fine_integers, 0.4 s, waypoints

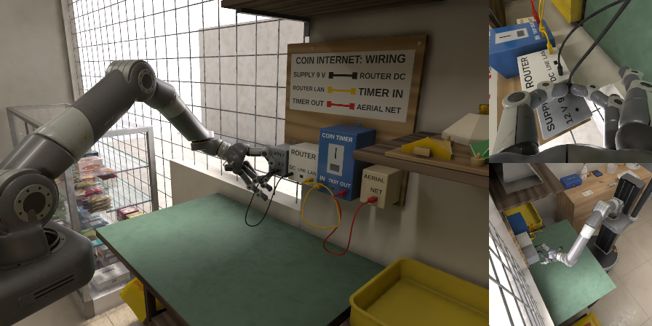R 800 -131 1034, 32 -88 -35, 13 40 -91, 4, tips 0 -16 159, 30 94 176, 0 11 161, -30 94 176. Camera -170 -693 1384, 79 55 -27, 58 -82 0
80048,-13113,103447,-1083,23267,-15442,371,0,-1647,15858,3034,9436,17618,0,1054,16099,-3034,9432,17621

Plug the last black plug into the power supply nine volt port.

80481,-13251,103463,-1104,23251,-15437,0,0,-449,15110,3034,9468,17602,0,-798,14892,-3034,9463,17605
